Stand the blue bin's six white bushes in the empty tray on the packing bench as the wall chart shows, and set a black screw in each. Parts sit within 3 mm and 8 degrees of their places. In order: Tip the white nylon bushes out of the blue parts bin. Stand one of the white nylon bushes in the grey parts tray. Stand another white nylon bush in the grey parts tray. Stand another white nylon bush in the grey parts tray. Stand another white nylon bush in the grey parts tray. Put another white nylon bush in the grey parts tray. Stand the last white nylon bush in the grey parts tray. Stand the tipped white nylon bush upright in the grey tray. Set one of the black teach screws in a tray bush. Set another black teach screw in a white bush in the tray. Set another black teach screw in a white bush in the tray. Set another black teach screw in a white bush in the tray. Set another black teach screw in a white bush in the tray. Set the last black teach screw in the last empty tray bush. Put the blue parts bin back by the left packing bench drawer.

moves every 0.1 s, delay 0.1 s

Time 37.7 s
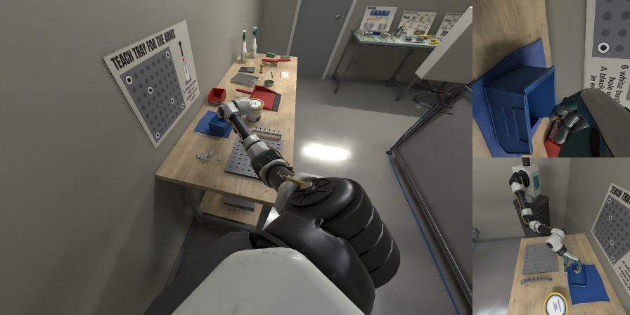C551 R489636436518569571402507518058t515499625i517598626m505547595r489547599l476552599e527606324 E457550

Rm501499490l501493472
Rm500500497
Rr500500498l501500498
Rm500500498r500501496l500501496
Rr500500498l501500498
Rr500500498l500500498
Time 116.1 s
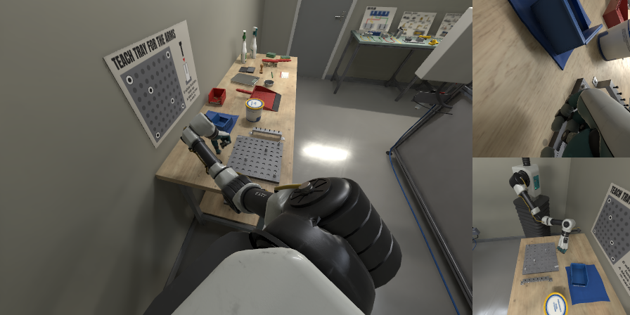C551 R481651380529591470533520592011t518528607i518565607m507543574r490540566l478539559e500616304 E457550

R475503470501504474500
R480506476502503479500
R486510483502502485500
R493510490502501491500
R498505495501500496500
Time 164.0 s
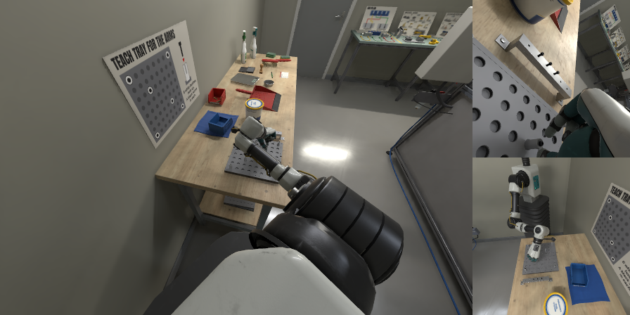C551 R539646388532594489541496591007t514531625i515562626m506544571r490541564l478539558e558617305 E457550

R506487524499492500500m500500502
R509493535499490500500r500499501
R510496542499488500500m500500501l500500501
R511498544499487500500
R511498543499487501500
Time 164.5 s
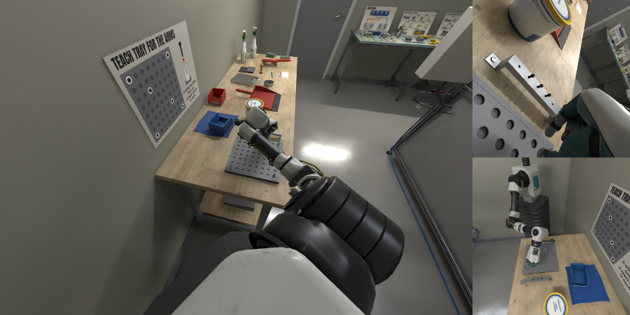C551 R543641403534594493527498596006t515532625i516562626m506544574r490540566l479539559e557610314 E457550

R509499537499489501500
R507501532500490500500
R505506523500492500500
R504511515500493500500
R502512507
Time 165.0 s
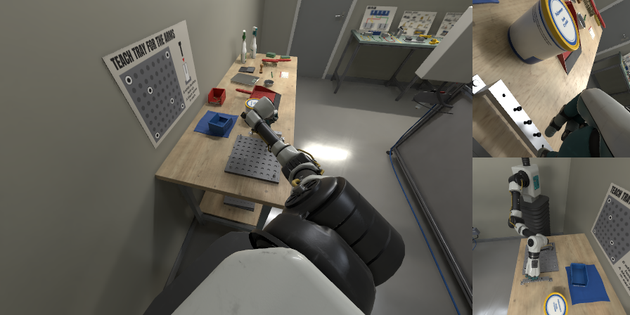C551 R547643419534594496510500599006t515532625i516562626m506544574r490540566l479539560e551606320 E457550

R500510502
R499505499
hold
R500499498
hold
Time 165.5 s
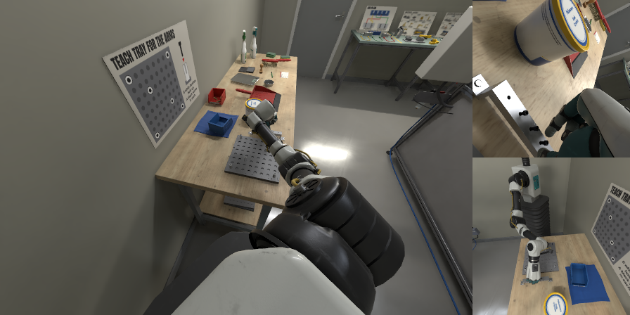C551 R547647421534594497508500600006t515532625i516562626m506544574r490540566l479539560e550606320 E457550

hold
Rt500506500i500495500
hold
Ri500495500
Rt501505500i501494500
Rt501505500
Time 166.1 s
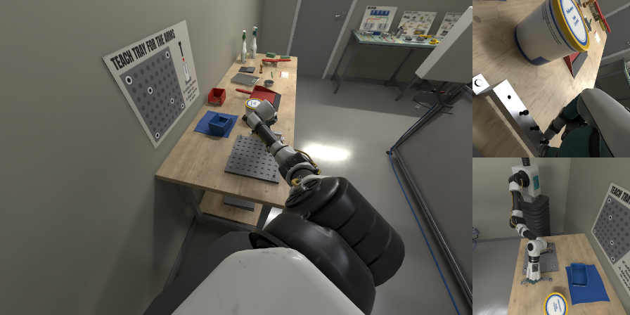C551 R547647421534594497508500600000t515537625i516558626m506544574r490540566l479539560e550606320 E457550

Rt500502499i500497499
Rt500504498i500496498m500500498r500500499l500500498
Rm500500497r500501498
Rm500500497r500500497l501500497
Rm500500497r500500497
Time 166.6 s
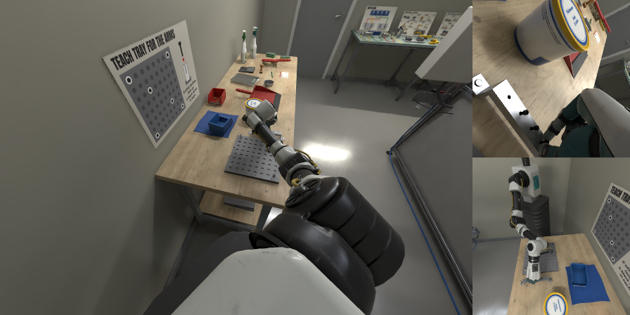C551 R547647421534594497508500600000t515538624i516556626m506544573r490540565l478539558e550606320 E457550

hold
hold
R500496499
R500493498
R500489498
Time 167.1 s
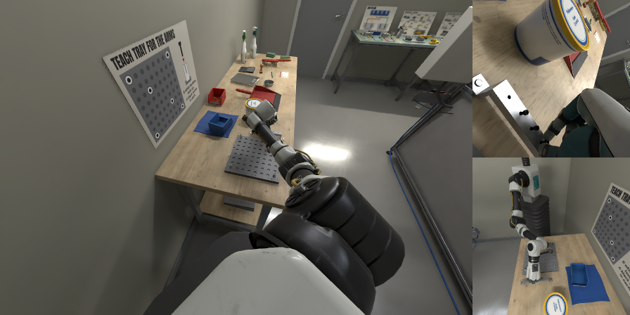C551 R547647421534594497508500600000t515538624i516556626m506544570r490540562l479539556e550606320 E457550

R499488497
R496486495
R492486489500499499500
R486489480500499498500
R479493470499499497500
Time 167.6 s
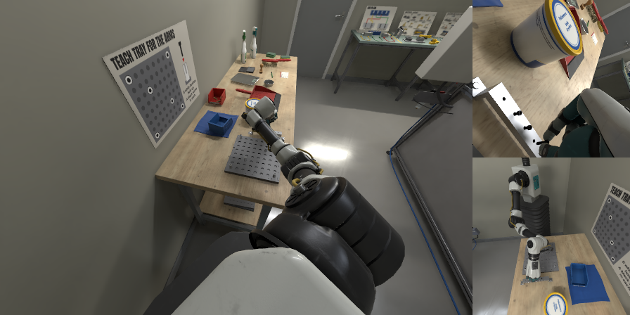C551 R546642419535594497508500600000t514538624i516556626m506544570r490540562l479539556e552606320 E457550

R472497461499500497500
R467497454500501498500
R463498449500503499500
R461498447501504499500
R463499448501506500500
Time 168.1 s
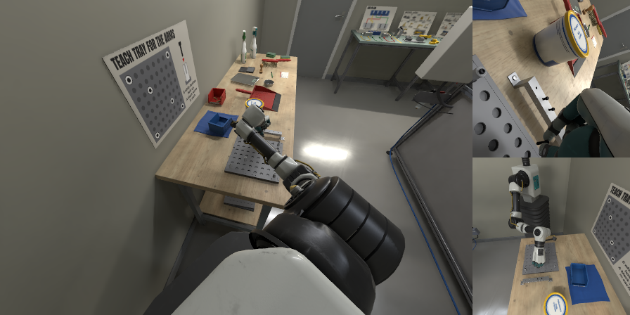C551 R533640401538592498508499600000t514538624i516556626m506544570r490540562l479539556e553614311 E457550

R466499452502507500500
R470498458501507501500
R473498463501507502500
R478499469501506502500t502503499r500501499l500501499
R482501475501506502500
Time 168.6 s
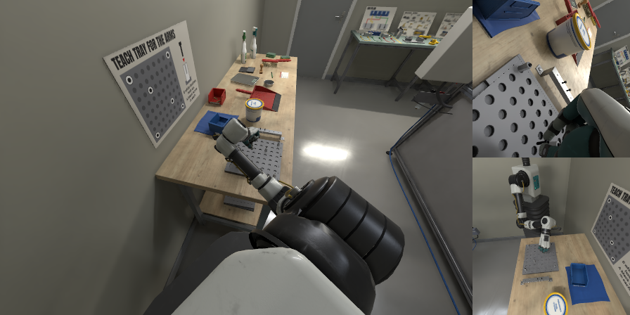C551 R517640378536593496519496598000t514538624i516556626m506544570r490540562l479539556e538627296 E457550

R487503481
R491504488500503501500
R495503493
hold
hold
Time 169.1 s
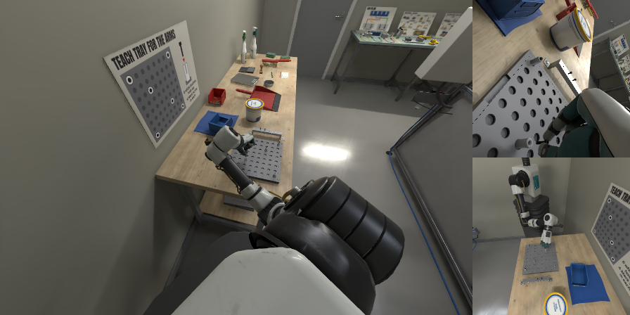C551 R512642372534594495525496597000t516538624i516556626m506544570r490541561l479540555e532629291 E457550

hold
R498502500
R497505500
R498505500
R500503500
R501501500
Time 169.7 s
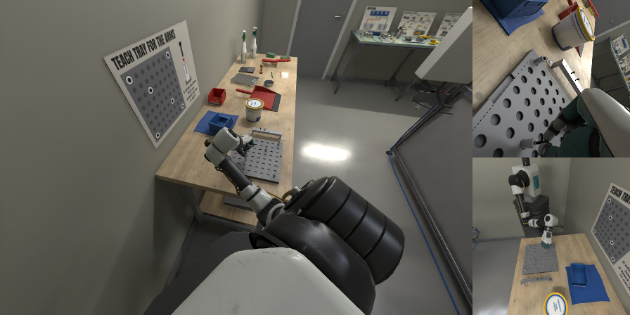C551 R511644372534594495525496597000t516538624i516556626m506544570r490541561l479540555e532629291 E457550

R501501499
R500501499t500504499
R500501499
R499502499
R499503499
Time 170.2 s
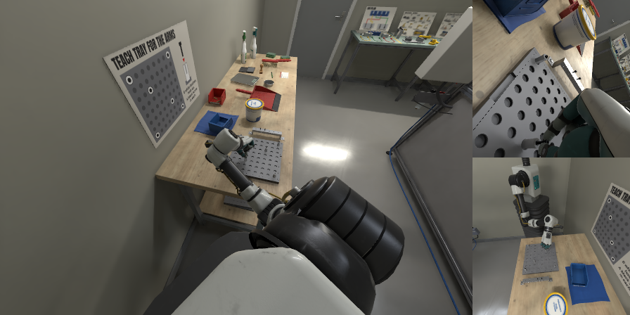C551 R512645372534594495525496597000t515538624i516556626m506544570r490541561l479540555e533630290 E457550

hold
hold
hold
R499499499t500503499i500497499
R499500499t500501500i500499500
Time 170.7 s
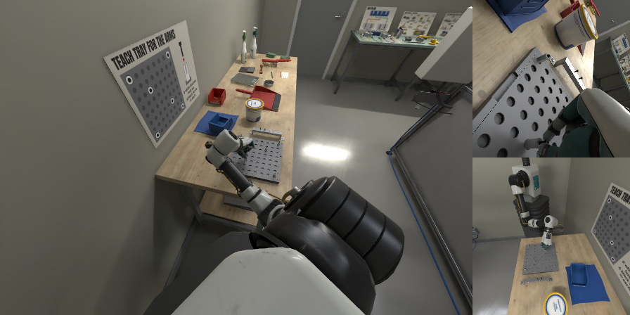C551 R512646372534594495525496597000t515538624i516556626m506544570r490541561l479540555e533630290 E457550

Rt500499500i500501500
R500500499t500497500i499503500
Rt500495500i499505500
R500497499
R500490500m500500502r500500502l500500501
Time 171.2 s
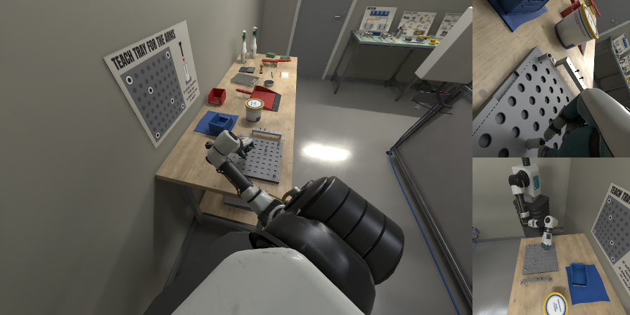C551 R512647372534594495525496597004t515533624i515560626m506544570r490541561l479540555e533630290 E457550

R501484503l500499502
R507483513500498499500m500500503r500499503l500499503
R513488523500497498500r500500502
R519493533499497497500m500500502r500500502l500500502
R523496539499497498500r500500502
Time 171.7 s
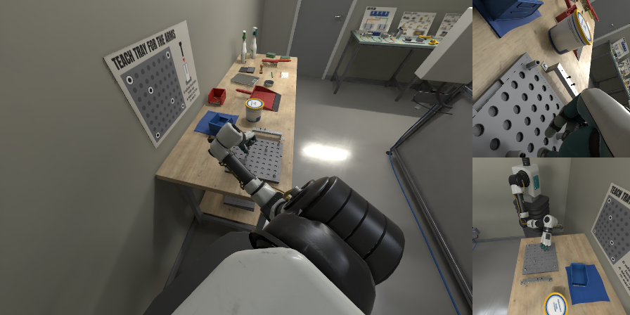C551 R515642378536593496522496597005t515532624i515561626m506544573r490540564l478539558e535627295 E457550

R527497546499498498500m500500501
R529497551499498499500
R530498552
R528497549500500501500
R526498545500502501500
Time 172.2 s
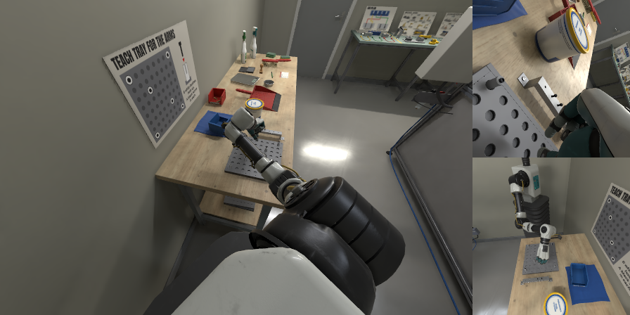C551 R530641404538592494520499598005t515532624i515561626m506544574r490540566l478539559e543615313 E457550

R523498540500502502500
R521499535500502502500
R518501530501502502500
R514505522501503502500
R509510514501502502500
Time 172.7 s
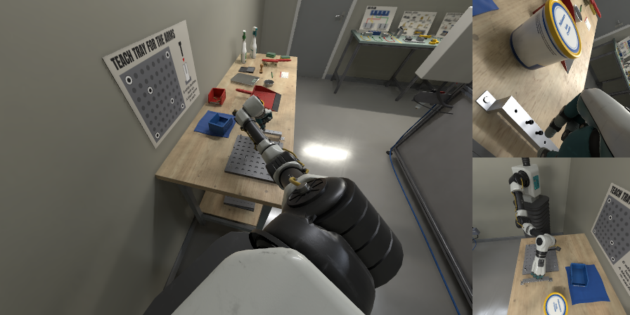C551 R539642420535593492523500597005t515532624i515561626m506544574r490540566l478539559e540607322 E457550

R504512506
R501511501
R499506499
hold
hold
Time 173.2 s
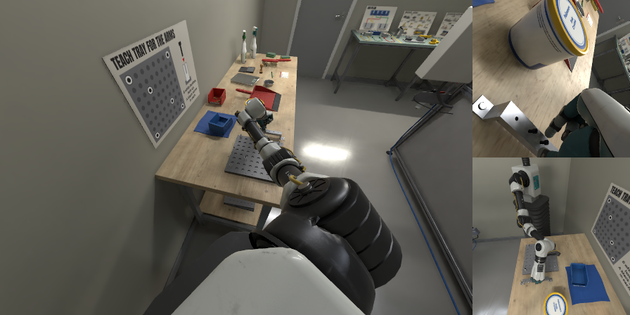C551 R541647423533594492525500597005t515532624i515561626m506544574r490540566l478539559e537605324 E457550

hold
Rt500505500i501493500
hold
Rt500505500i501493500
Rt500505500i501494499
Rt500501500i500496499
